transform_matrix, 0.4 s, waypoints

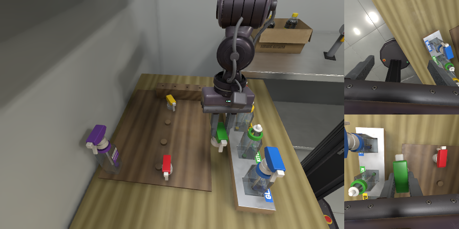R 424 -392 205, 13 11 -98, 67 -74 1, 24. L 441 -51 385, 0 0 -100, 0 -100 0, 110. Base. Camera 723 -285 562, -52 -49 -70, -67 74 -2
right matrix: 0.728 0.673 0.133 0.424 0.663 -0.740 0.113 -0.392 0.174 0.006 -0.985 0.205; gripper: 0.024
left matrix: 1.000 0.000 -0.003 0.441 0.000 -1.000 0.003 -0.051 -0.003 -0.003 -1.000 0.385; gripper: 0.110
base: 0.000 0.000 0.000

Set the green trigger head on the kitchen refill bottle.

right matrix: 0.827 0.542 0.148 0.352 0.533 -0.840 0.096 -0.338 0.176 -0.001 -0.984 0.240; gripper: 0.000
left matrix: 1.000 0.000 -0.001 0.441 0.000 -1.000 0.003 -0.051 -0.001 -0.003 -1.000 0.385
